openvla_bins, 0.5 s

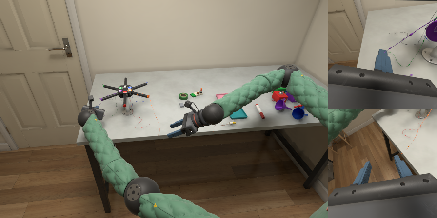R 36 100 970, -81 38 44, 19 -54 82, 60. L -383 -7 1206, -8 -26 96, 96 25 15, 0. Camera 1582, 1 -80 -60

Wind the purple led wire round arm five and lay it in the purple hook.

128 128 128 128 128 128 139 166 164 90 105 144 119 0
